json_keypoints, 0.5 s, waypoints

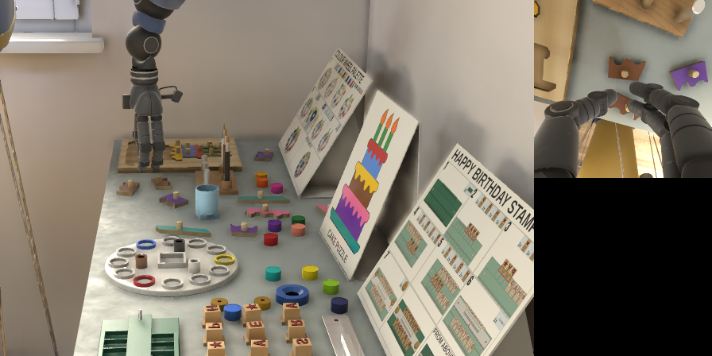R 440 53 64, 0 0 -100, 16 -99 0, 16, tips 0 -20 176, 15 18 178, -15 18 178. Camera 291 -1867 648, 21 93 -31, 98 -21 2
{"arm": {"points": [439.8, 52.7, 183.9, 437.3, 70.4, 63.9, 443.0, 35.1, 63.9], "thumb": [0.0, -19.9, 176.3], "index": [15.2, 18.4, 178.0], "middle": [-15.2, 18.3, 178.0]}}

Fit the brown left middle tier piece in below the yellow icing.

{"arm": {"points": [457.9, 54.7, 164.1, 455.2, 72.3, 44.1, 460.8, 36.7, 44.2], "thumb": [0.0, -19.5, 176.3], "index": [15.2, 18.5, 177.9], "middle": [-15.2, 18.1, 178.0]}}
